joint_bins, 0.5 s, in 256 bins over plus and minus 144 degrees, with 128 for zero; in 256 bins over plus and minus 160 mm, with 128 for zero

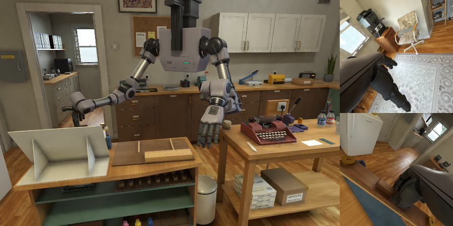R joints 27 16 60 -21 -100 107, 481 -517 1009, 0 0 -100, -47 -88 0, 12, tips 16 32 124, 22 60 125, 5 59 125, -12 43 55, -28 40 51. L joints 6 21 119 18 -86 10, 487 351 1125, 0 0 -100, -100 0 0, 96, tips 15 12 123, 26 -105 124, 5 -106 125, -16 -106 122, -40 -102 103. Torso joints 666. Base. Camera 1226 611 1478, -82 -48 -30, -51 86 -1

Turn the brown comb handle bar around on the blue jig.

135 128 116 131 124 142 0 127 128 128 128 128 128 128 128 128 128 128 128 128 128 128 128 128 128 128 128 128 255 128 128 128 128 128 128 128 128 128 128 128 128 128 128 128 128 128 128 128
